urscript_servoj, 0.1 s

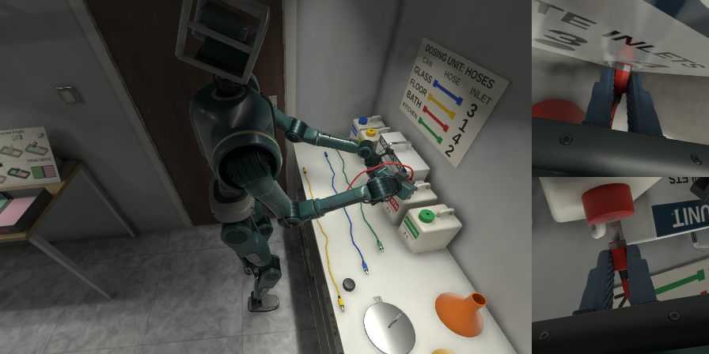R joints 18 -8 9 101 26 -62 144, 610 -166 212, 83 37 -41, -40 91 0, 14. L joints 46 -6 -42 47 31 -50 33, 631 -60 66, 46 -41 -79, -8 -90 42, 14. Torso joints 489. Base. Camera 51 -711 875, 6 72 -69, 98 -16 -7
servoj([0.3199, -0.1313, 0.1581, 1.7544, 0.4485, -1.0801, 2.5217]) # right
rq_move(223) # right
servoj([0.8049, -0.1062, -0.7251, 0.8170, 0.5454, -0.8748, 0.5751]) # left
rq_move(222) # left
set_torso([0.489])
set_base([0.000, 0.000, 0.0000])

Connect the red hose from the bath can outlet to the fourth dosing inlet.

rq_move(255) # right
servoj([0.8046, -0.1059, -0.7252, 0.8178, 0.5452, -0.8750, 0.5755]) # left
rq_move(185) # left
set_base([0.000, 0.000, 0.0001])
